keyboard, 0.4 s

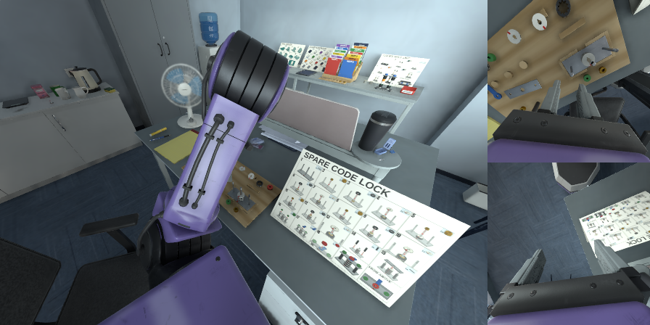R 433 165 9, 0 100 0, -56 0 83, 94. L -63 504 483, 1 100 0, 7 0 -100, 33. Base. Head 56 42. Camera 627, 0 67 74, 100 0 0

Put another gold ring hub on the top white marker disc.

L> a77 f4 w55 q2
